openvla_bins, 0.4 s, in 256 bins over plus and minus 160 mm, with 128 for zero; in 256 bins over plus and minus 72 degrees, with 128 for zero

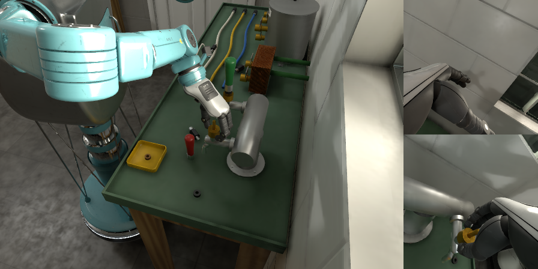R 32 -13 698, 2 67 74, 65 55 -52, 31, tips 14 24 124, 24 69 125, 6 70 126. L 63 -443 613, 33 88 -34, -94 27 -21, 96, tips 15 12 123, 21 -106 124, 4 -106 125. Base. Camera 704, -2 -68 -74

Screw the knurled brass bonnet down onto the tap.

128 128 128 127 70 66 86 129 127 128 128 128 128 128 129 128 128 128 128 128 128 128 255 128 128 128 128 128 128 128 128 128 128 128 128
